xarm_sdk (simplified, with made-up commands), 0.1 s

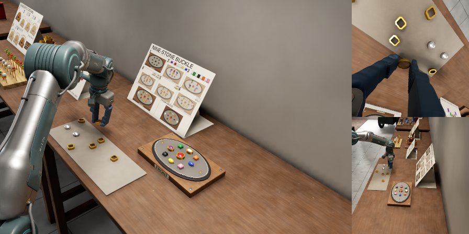R 623 389 73, -3 15 -99, -18 97 16, 29. Base. Camera -77 -452 785, 71 46 -54, 58 -81 7
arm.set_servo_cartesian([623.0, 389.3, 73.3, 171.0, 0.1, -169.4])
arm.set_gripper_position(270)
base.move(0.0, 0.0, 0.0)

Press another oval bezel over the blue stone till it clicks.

arm.set_servo_cartesian([633.1, 324.7, 85.1, 171.3, 0.0, -175.5])
arm.set_gripper_position(144)
base.move(0.1, -0.1, 0.0)
